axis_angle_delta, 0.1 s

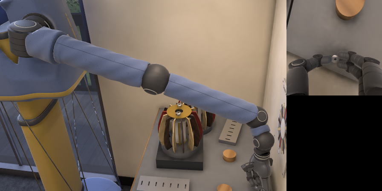R 1031 -359 30, 1 0 -100, -33 95 0, 13, tips 0 -18 158, 15 18 160, -15 18 160. Base. Camera 779 -1311 1071, -19 84 -51, 98 16 -10

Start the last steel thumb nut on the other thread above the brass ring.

position: 0.0 0.0 0.0; rotation: 0.12 0.98 -0.13 0.2; gripper: 0.0; thumb: 0.0 1.4 -0.8; index: 0.0 -1.4 -0.8; middle: 0.0 -1.3 -0.7
base: 0.0 0.0 0.0
